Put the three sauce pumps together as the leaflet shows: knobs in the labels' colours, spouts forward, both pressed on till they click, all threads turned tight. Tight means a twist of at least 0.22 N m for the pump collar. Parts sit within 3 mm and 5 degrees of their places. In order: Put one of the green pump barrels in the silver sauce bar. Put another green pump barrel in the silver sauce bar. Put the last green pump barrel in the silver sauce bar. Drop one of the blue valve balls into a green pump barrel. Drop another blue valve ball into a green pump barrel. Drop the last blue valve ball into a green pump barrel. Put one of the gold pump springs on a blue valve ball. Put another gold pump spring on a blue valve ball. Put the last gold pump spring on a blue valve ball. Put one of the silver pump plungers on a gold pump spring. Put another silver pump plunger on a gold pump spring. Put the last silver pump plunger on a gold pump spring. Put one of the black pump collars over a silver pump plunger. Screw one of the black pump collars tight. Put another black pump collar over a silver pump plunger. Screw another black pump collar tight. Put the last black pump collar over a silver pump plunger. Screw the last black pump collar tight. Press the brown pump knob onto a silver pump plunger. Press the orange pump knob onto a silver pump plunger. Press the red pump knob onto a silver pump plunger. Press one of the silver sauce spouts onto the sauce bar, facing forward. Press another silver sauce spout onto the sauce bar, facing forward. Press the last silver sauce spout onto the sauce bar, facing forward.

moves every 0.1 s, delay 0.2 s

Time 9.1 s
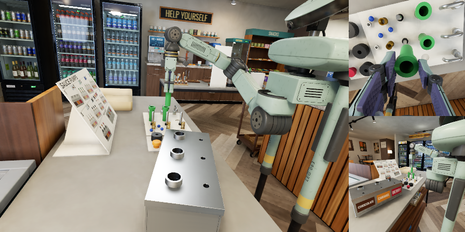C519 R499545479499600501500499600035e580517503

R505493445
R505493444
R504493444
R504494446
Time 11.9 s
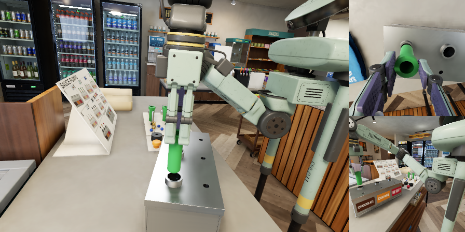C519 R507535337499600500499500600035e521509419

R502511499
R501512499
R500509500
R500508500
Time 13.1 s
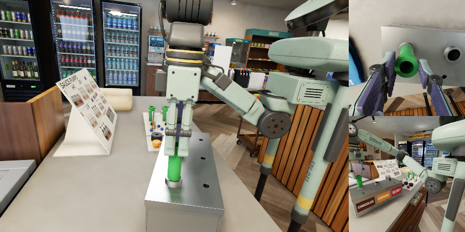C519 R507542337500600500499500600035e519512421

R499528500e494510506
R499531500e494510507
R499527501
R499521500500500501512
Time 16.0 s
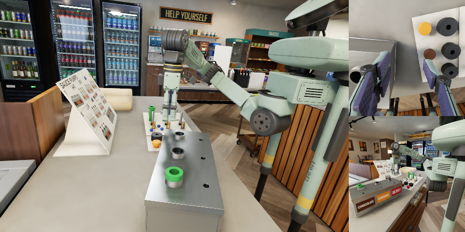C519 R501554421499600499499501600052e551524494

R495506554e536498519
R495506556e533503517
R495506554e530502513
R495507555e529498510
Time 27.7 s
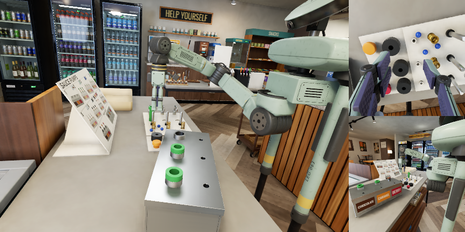C519 R487559460501600499499501600052e562526501

R485506555e506505505
R485507555e502508504
R486506552e499507502
R488505544e498505500
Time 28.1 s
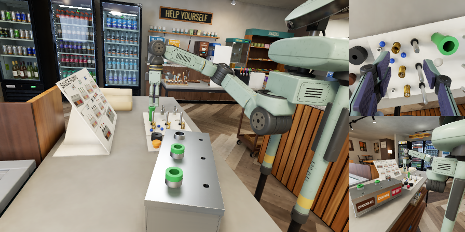C519 R481562483501600499499501600052e565527503

R491504531501500501500
R495502515
hold
hold
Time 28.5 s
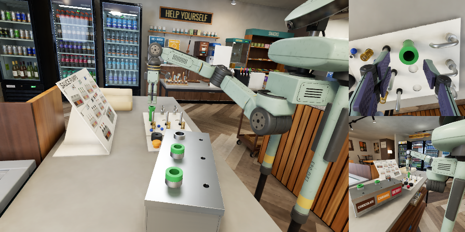C519 R478564498500600500499500600052e564529503

hold
R499507499
R498514499
R499518500
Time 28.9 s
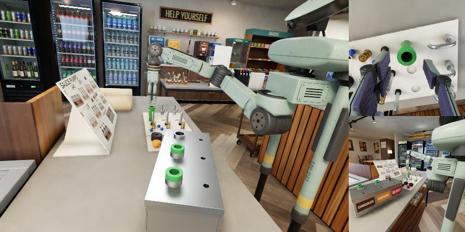C519 R477565497500600500499500600052e564529503

R500518500
R500514500
R500510500
R500505500
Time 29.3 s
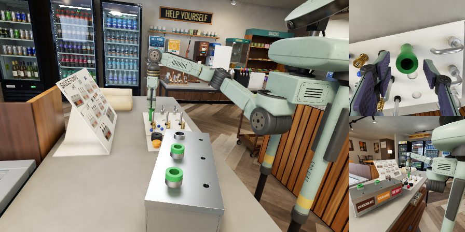C519 R477572497500600500499500600052e565534504

hold
hold
R500500500500500500460
R500500500500500500460
R500500500500500500460
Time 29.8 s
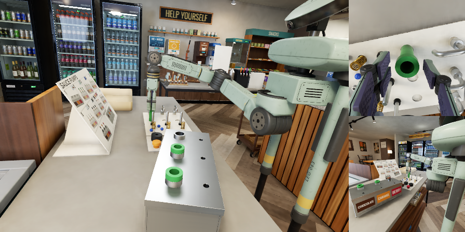C519 R477573497500600500499500600052e565534505

R500500500500500500460
R500500500500500500464
hold
hold
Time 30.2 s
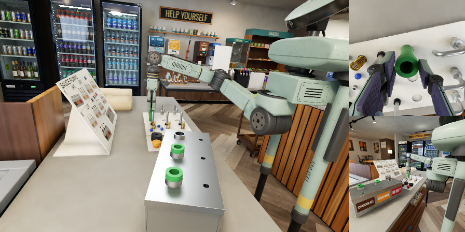C519 R477573497500600500499500600036e565534505

hold
hold
hold
R500496500
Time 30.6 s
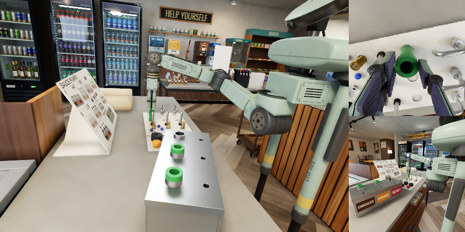C519 R477573497500600500499500600035e565534505

R500490500e501493498
R500485500e500490497
R500484500e499489496
R500489500
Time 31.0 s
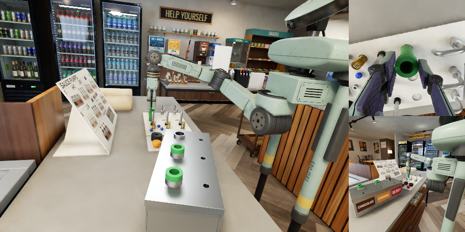C519 R477570497500600500499500600035e565532504

R500494500
hold
hold
hold
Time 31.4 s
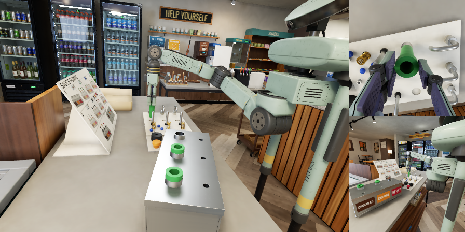C519 R477566497500600500499500600035e564530503

R501488495
R503475490
R506464485
R507463480e500480492
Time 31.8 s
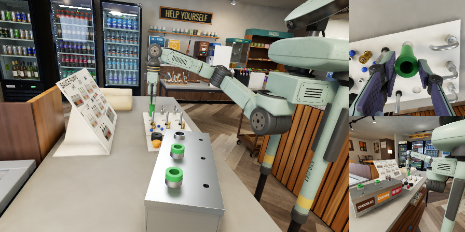C519 R478561495500600500499500600035e564528502

R510471471500499500500e501481493
R513481461500498500500e504488496
R516488454499498500500e504492498
R517491452499498499500e502492497
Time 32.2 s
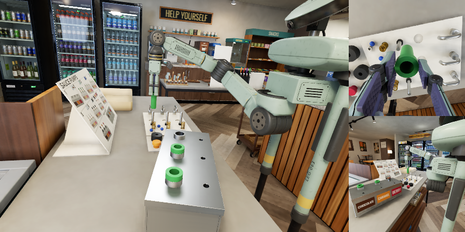C519 R482549483499600501498499600035e565521500

R518492449499498499500e500491496
R518492449499497499500e498491495
R517492449e496490493
R517493449499498500500e495490491
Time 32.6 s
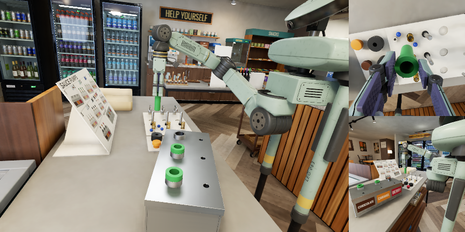C519 R489545463499600501495499600035e565517498

R517492449500498500500e493489489
R518492449499497500500e491488488
R517492450499497499500e490486486
R517492450e487488485
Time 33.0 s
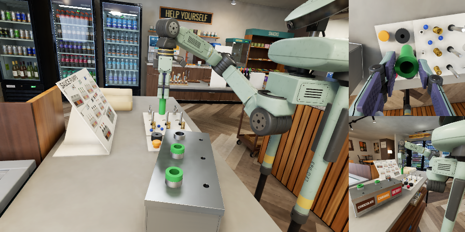C519 R495542441499600501491499600035e562512494

R517491449499498500500e477498484
R518492449499497500500e476499482
R517493450e474499479
R518492449500498500500e472498475
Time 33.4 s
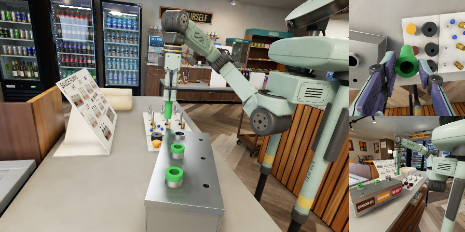C519 R502539420499600500488500599035e554509487

R517494450500497500500e473496473
R516497453e472501473
R513500462499499500500e477503477
R509502474e487500484
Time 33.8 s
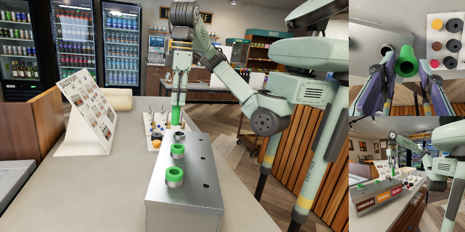C519 R509536398499600501485499599035e542508476

R505502486e495498492
hold
hold
hold
